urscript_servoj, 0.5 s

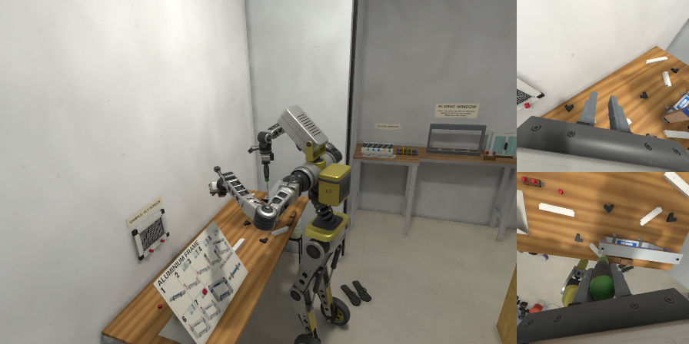R joints 131 5 -100 96 -50 82 48, 321 57 374, 0 0 -100, 60 -80 0, 28. L joints 94 104 -77 125 -83 54 -12, 413 376 360, 72 -26 -64, -48 -86 -19, 22. Torso joints 466. Base. Camera -650 1351 1061, 57 -72 -39, -80 -60 -6
servoj([2.2808, 0.0827, -1.7431, 1.6752, -0.8699, 1.4239, 0.8385]) # right
rq_move(190) # right
servoj([1.6452, 1.8128, -1.3493, 2.1784, -1.4481, 0.9505, -0.2082]) # left
rq_move(205) # left
set_torso([0.466])
set_base([0.000, 0.000, 0.0000])

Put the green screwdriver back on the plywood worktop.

servoj([2.2884, 0.0841, -1.7346, 1.6642, -0.8618, 1.4382, 0.8328]) # right
rq_move(255) # right
servoj([1.6450, 1.8133, -1.3498, 2.1789, -1.4483, 0.9496, -0.2083]) # left
set_base([0.000, 0.000, 0.0002])
